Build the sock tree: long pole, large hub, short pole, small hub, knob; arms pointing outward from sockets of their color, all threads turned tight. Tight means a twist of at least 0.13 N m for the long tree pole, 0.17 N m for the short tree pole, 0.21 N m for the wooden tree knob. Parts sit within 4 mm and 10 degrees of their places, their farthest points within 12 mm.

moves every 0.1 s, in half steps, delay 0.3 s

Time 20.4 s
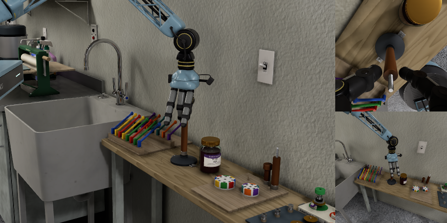C514 R515605650499600500475500403029t500472675i530614666m500524677r470614666e425466666

R500500500502404501500
R501500498501404503500i500505496r500505496
R501500498499404502500i500505495r500505495e515486461
R499500502499402502500
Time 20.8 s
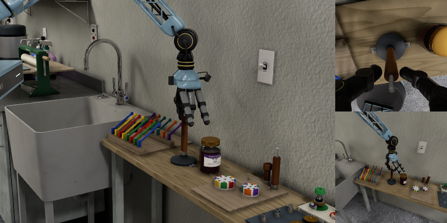C514 R515605650500600500545500411029t500472675i530619662m500525678r470619662e428461657

R499500502500400500500i500504496r500504496
R501500498502400501500
R499500497501400503500
R500498500499400502500e514492458
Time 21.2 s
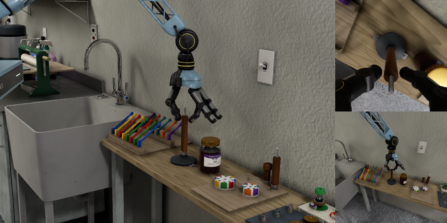C514 R516605650500600500593500464029t500472675i530620661m500525678r470620661e432457648

R500498500500400500500
R500500500500398500500
R501500498499396502500
R500500500499396502500r500505496
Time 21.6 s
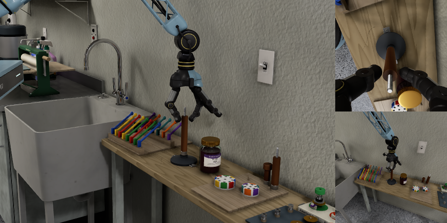C514 R516605650500600500593500538029t500472675i530620661m500525678r470620661e435455637

R499500502499396502500i500505496
R500500500500396500500e515502454
R501500498502396501500
R500500500501396503500
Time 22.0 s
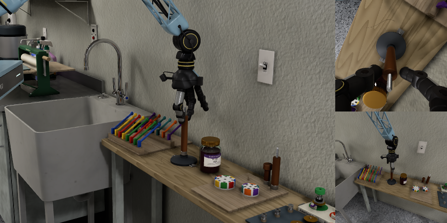C514 R515605650500600499539501592029t500472675i530621661m500525678r470622659e438453627

R500500500499396502500
R500502500500398500500
R500500500500400500500
R501500498500400500500
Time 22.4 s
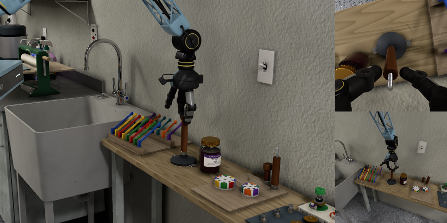C514 R516605650500600500462500592029t500472675i530625657m500525678r470625657e442454616

R500500500500400500500e514512458
R497500501500400500500
R499500502500400500500
R501500498500424500500
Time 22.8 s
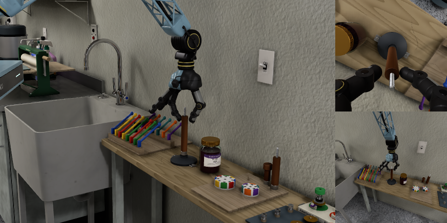C514 R516605650501600500409501541029t500472675i530625657m500525678r470625657e445456605

R501500498500464500500
hold
hold
hold
